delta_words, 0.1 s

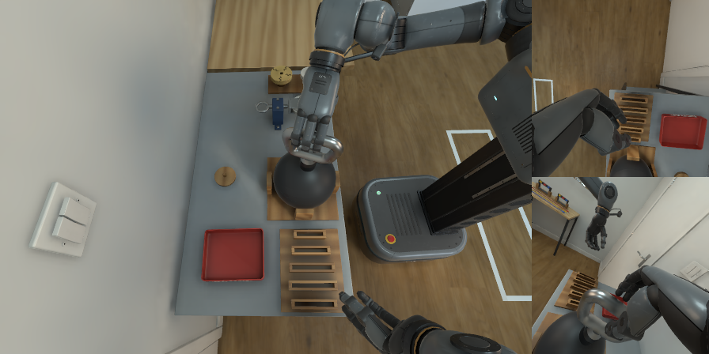R 88 483 314, -6 98 -21, -32 -21 -92, 48, tips 17 11 124, 26 75 125, 6 76 125, -15 76 121. L 133 540 -12, -55 56 62, -39 -83 41, 20, tips 17 -29 124, 25 -65 125, 6 -65 124, -14 -65 121. Camera 774, -3 91 42, 100 4 0

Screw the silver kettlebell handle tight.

R down 8 away 1 close 5t500505500i500500500m500500500r500500500 L right 0 close 1t500500500i500500500m500500501r500500500
